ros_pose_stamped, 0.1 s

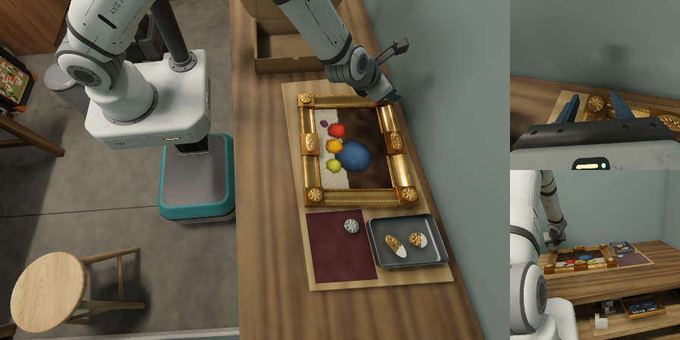R 108 731 79, -19 75 -63, 97 25 0, 59. Base. Camera 541 362 617, -39 -2 -92, 7 100 -6
pose: {position: {x: 0.1081, y: 0.7310, z: 0.0790}, orientation: {x: -0.554, y: -0.713, z: -0.263, w: 0.340}}
gripper: {position: 0.0589}
base: {forward: 0.0000, left: 0.0000, turn_left: 0.000}

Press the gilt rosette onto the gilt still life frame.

pose: {position: {x: 0.1143, y: 0.7089, z: 0.1128}, orientation: {x: -0.554, y: -0.713, z: -0.263, w: 0.340}}
gripper: {position: 0.0989}
base: {forward: 0.0001, left: 0.0000, turn_left: 0.000}
